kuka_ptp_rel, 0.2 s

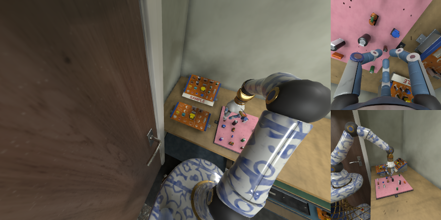R joints 1 33 0 97 0 51 -91, 542 -4 53, -1 0 -100, -1 100 0, 19, tips 0 -18 146, 15 9 146, -15 9 146. Torso joints 537. Base. Camera 6 183 677, 53 25 -81, 43 -90 0

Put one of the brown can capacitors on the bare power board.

PTP_REL {A1 0.11, A2 0.37, A3 0.02, A4 0.04, A5 -0.03, A6 -0.41, A7 -0.07}
GRIP(19.3)
